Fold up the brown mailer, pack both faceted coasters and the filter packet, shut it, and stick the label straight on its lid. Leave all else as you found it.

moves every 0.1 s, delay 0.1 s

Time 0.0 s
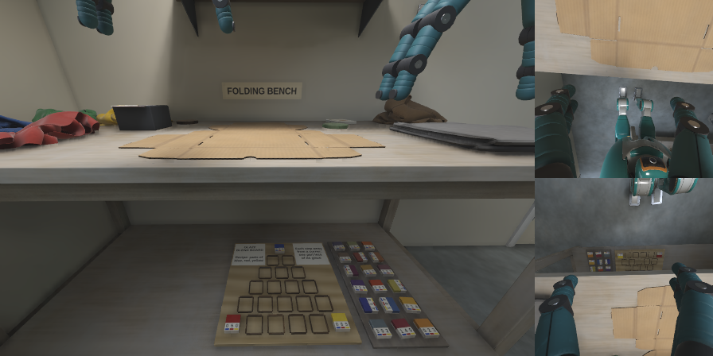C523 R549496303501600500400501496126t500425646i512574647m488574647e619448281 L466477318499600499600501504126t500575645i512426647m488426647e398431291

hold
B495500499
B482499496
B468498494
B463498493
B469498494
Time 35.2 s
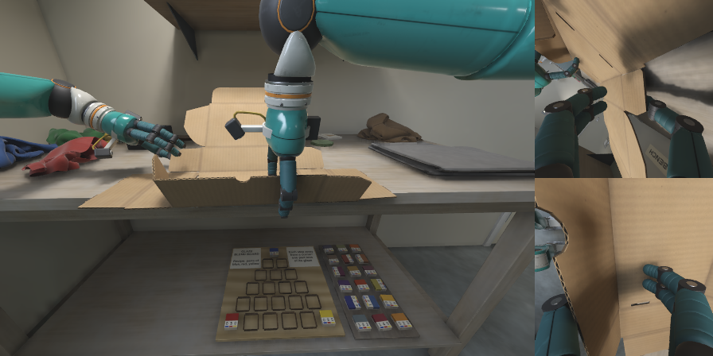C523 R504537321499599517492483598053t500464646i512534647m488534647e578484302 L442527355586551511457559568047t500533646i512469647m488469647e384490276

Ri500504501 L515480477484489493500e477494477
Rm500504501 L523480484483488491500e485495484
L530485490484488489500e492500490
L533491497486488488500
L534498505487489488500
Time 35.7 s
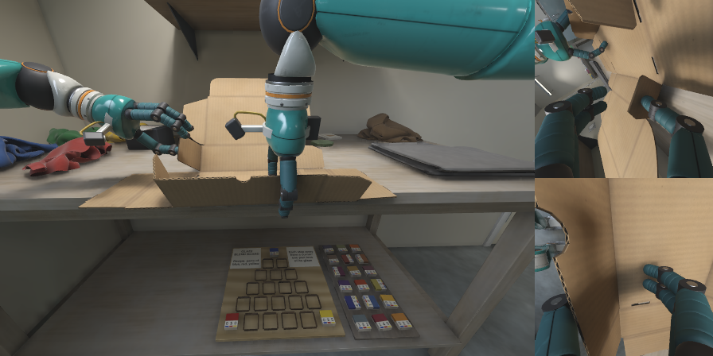C523 R504537321499599516492483598053t500464646i512535647m488535646e578484302 L457518348591538518458583536047t500533646i512469647m488469647e376489268

L533505512488490491500
Ri500503501 L527509514490491495500
L504506499492493499500
L479502479492496502500e477484479
L466500469492497503500e470477470
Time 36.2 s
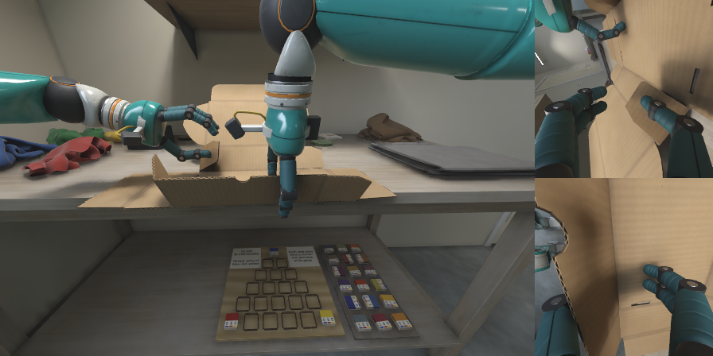C523 R504537321499599516492483598053t500464646i512535646m488535646e578484302 L459520345589538524458589516046t500532646i512469647m488469647e376490267

L468500469493498503500
L481500482495499501500
L493500495498500500500
hold
L500501501
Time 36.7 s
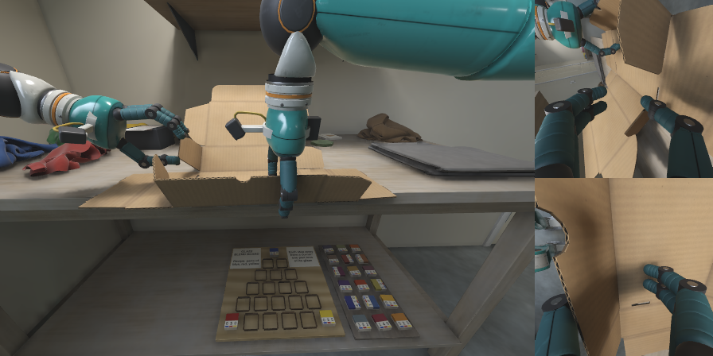C523 R504537321499599516492484598054t500464646i512535646m488535646e578485302 L452520338588541523456589510046t500532646i512469647m488469647e369485258

hold
L500501501
L496501499t500496500i500504500m500504500
Rm500503502 L479500487499498500500t500496499i500503499m500503499
L460499474498495499500t500486497i500510498m500510498e480494459
Ri500503501 L452502467497494498500t500496499i500503499m500503499e479496449
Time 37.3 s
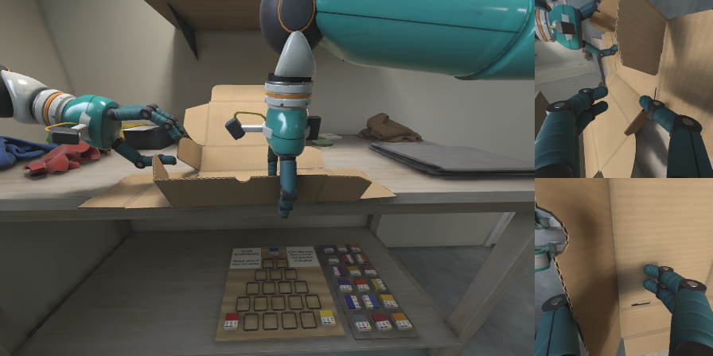C523 R504537321499599516492484598053t500464646i512535646m488534646e578484301 L446520334588541525456590508040t500529645i512472646m488471646e364483249

Rm500504502 L454507465498495497500t500502501i500500501m500500501e483493452
L457513465499497496500e487491455
L460518464499498494500e492500459
L461522464499497493500e497516458
L463526465499497494500e502530456
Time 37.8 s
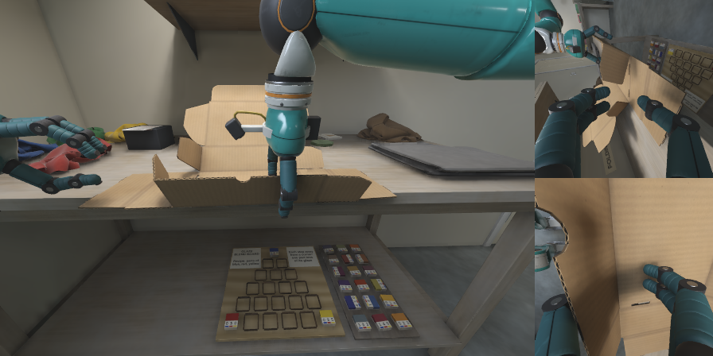C523 R504537321499599516492483598053t500464646i512535647m488535647e578484302 L423525315589535531463593503038t500528645i512473647m488473647e358483225

L473539475e510546467
L486554487499500499500e520560483
Ri500502501 L498561499499500499500e524558500
L505561507e522544512
L511542518
